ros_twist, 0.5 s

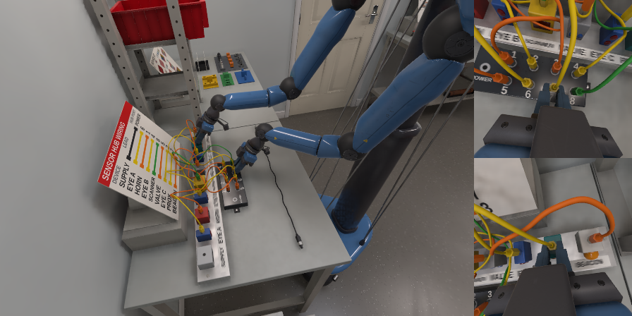R 697 -238 97, 57 0 -82, 0 -100 0, 16. L 541 -45 53, 58 0 -82, 0 -100 0, 16. Base. Camera 598 640 814, -7 -70 -71, -98 17 -7

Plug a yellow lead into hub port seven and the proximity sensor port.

right_twist: {linear: {x: 0.000, y: 0.000, z: 0.000}, angular: {x: 0.00, y: -0.01, z: 0.00}}
right_gripper: {position: 0.031}
left_twist: {linear: {x: 0.000, y: 0.000, z: 0.000}, angular: {x: 0.00, y: 0.01, z: 0.00}}
left_gripper: {position: 0.026}
cmd_vel: {linear: {x: 0.000, y: 0.000}, angular: {z: 0.000}}
